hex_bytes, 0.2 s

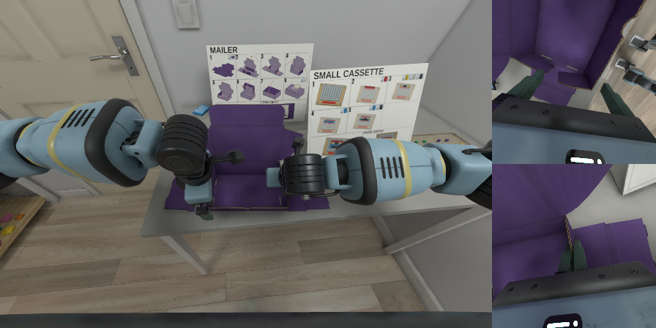R 108 416 310, 0 83 56, 100 -1 1, 3. L -99 376 231, -2 98 18, 13 18 -97, 110. Base. Camera 449, 0 74 67, 100 0 0

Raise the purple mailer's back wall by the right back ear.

800800800800800800F7681D7348357CF8067FE00F800800800
